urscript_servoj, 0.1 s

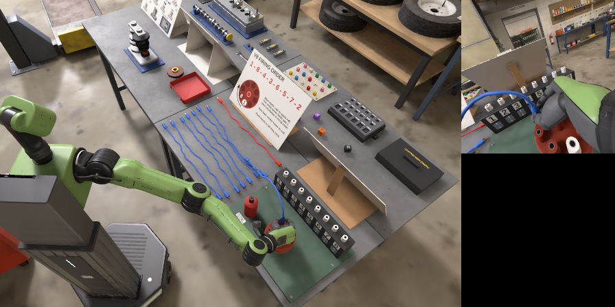R joints 157 108 46 -96 -22, -30 -809 965, 80 -2 -60, -2 -100 1, 2, tips 16 36 123, 16 61 125, 7 45 63, -10 43 56. Torso joints 599. Base. Camera -558 -632 2113, 58 2 -81, 3 -100 0
servoj([2.7400, 1.8793, 0.8056, -1.6691, -0.3857])
rq_move(250)
set_thumb([0.016, 0.036, 0.123])
set_index([0.016, 0.061, 0.125])
set_middle([0.007, 0.045, 0.063])
set_ring([-0.010, 0.043, 0.056])
set_torso([0.599])
set_base([0.000, 0.000, 0.0000])

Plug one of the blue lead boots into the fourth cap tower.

servoj([2.7420, 1.8961, 0.7939, -1.6622, -0.3962])
rq_move(255)
set_thumb([0.022, 0.073, 0.103])
set_index([0.025, 0.022, 0.102])
set_base([0.000, 0.000, 0.0002])
